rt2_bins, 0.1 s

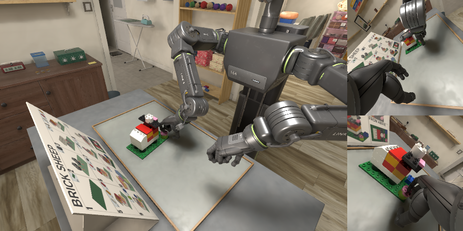R 533 -55 35, 7 0 -100, 24 -97 2, 27, tips 13 12 91, 13 67 91, 5 37 62, -8 34 55, -18 33 50. L 541 216 138, 0 0 -100, -54 84 0, 40, tips 12 -12 104, 20 -65 105, 5 -66 105, -8 -33 55, -18 -32 50. Base. Camera 864 376 535, -52 -62 -59, -77 63 1

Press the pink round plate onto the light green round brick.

0 128 128 133 128 128 128 167 128 128 128 128 128 128 128 128 128 128 128 128 128 128 128 128 128 128 128 128 128 127 128 128 128 128 128 128 128 128 128 128 128 128 128 128 128 128 128 128
